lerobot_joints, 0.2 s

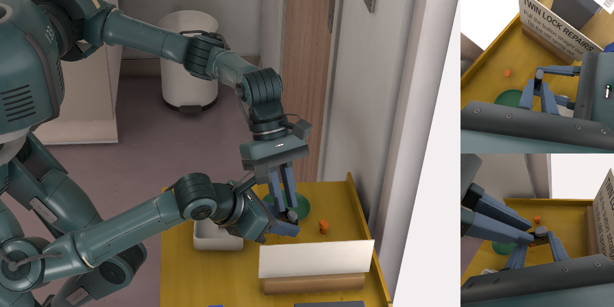R joints 56 16 -40 78 -121 61 -15, 648 -12 58, 52 63 -58, 78 -63 0, 41. L joints 79 10 -61 65 -117 80 10, 641 4 87, 39 -31 -87, -61 -79 1, 14. Torso joints 250. Base. Camera 954 -911 920, -33 73 -60, 91 42 1
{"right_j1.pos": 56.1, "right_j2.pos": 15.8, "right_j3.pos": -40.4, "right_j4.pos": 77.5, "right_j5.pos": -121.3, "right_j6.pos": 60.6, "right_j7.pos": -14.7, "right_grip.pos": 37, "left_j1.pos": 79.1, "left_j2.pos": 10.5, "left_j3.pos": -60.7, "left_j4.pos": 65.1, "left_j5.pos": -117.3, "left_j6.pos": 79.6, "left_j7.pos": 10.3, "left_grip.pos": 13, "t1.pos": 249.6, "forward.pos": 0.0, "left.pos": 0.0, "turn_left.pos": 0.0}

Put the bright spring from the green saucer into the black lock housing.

{"right_j1.pos": 56.1, "right_j2.pos": 15.8, "right_j3.pos": -40.4, "right_j4.pos": 77.5, "right_j5.pos": -121.3, "right_j6.pos": 60.6, "right_j7.pos": -14.7, "right_grip.pos": 28, "left_j1.pos": 79.2, "left_j2.pos": 10.5, "left_j3.pos": -60.7, "left_j4.pos": 65.1, "left_j5.pos": -117.3, "left_j6.pos": 79.7, "left_j7.pos": 10.3, "left_grip.pos": 13, "t1.pos": 249.6, "forward.pos": 0.0, "left.pos": -0.1, "turn_left.pos": 0.0}
